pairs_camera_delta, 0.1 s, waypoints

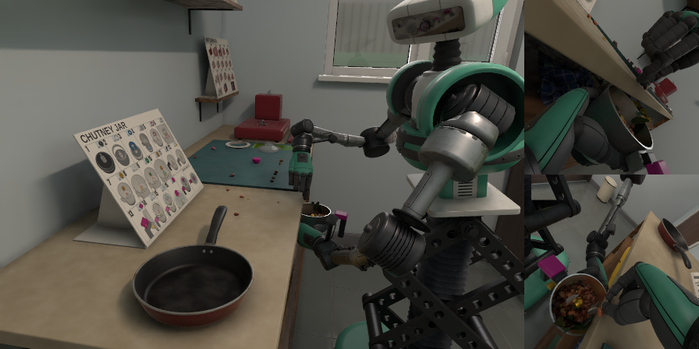R 138 65 1170, -2 95 32, -6 32 -95, 0, tips 15 38 124, 16 56 125, 7 43 74, -10 40 66, -22 39 60. L 170 155 1199, 36 -23 90, 93 13 -33, 96, tips 11 8 124, 21 -112 120, 3 -107 125, -13 -103 122, -28 -101 104. Base. Camera 1244, 3 -95 -32

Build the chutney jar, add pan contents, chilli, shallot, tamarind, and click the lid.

R: position x=+0 y=+0 z=+0 thumb thumb_x=-1 thumb_y=+0 thumb_z=+0 index index_x=+0 index_y=-1 index_z=+0 middle middle_x=+0 middle_y=+0 middle_z=+0 ring ring_x=+0 ring_y=+0 ring_z=+0 little little_x=+0 little_y=+0 little_z=+0 | L: position x=+1 y=-1 z=+0 rotation rx=+0.0 ry=+0.3 rz=+0.7 grip=-9 thumb thumb_x=+4 thumb_y=-34 thumb_z=+3 index index_x=+0 index_y=+18 index_z=+5 middle middle_x=+1 middle_y=+16 middle_z=+1 ring ring_x=+1 ring_y=+5 ring_z=+1 little little_x=+0 little_y=+0 little_z=+1 | base forward=+0 left=+0 turn_left=+0.0
